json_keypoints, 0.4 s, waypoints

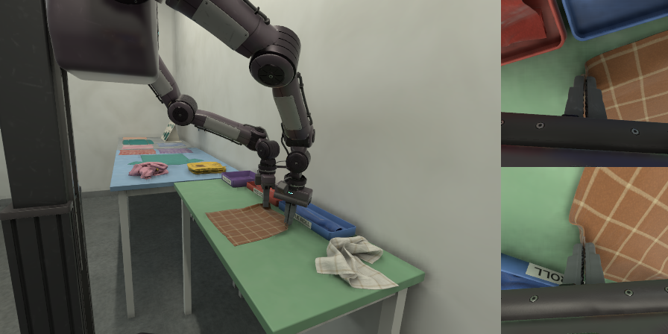R 529 -45 24, 0 14 -99, -59 80 11, 2. L 529 116 25, 0 0 -100, -35 -94 0, 2. Base. Camera 69 -702 365, 42 88 -21, 91 -42 3
{"right": {"points": [528.6, -61.3, 142.4, 535.2, -53.6, 22.3, 521.9, -35.6, 24.8]}, "left": {"points": [528.9, 116.1, 145.3, 524.9, 105.6, 25.3, 532.8, 126.6, 25.2]}, "base": [0.0, 0.0, 0.000]}

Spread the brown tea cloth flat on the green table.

{"right": {"points": [528.6, -61.2, 138.2, 534.4, -52.5, 18.2, 522.5, -36.5, 20.5]}, "left": {"points": [529.5, 116.4, 134.8, 525.7, 107.0, 14.9, 532.9, 125.7, 14.8]}, "base": [0.1, 0.0, 0.000]}
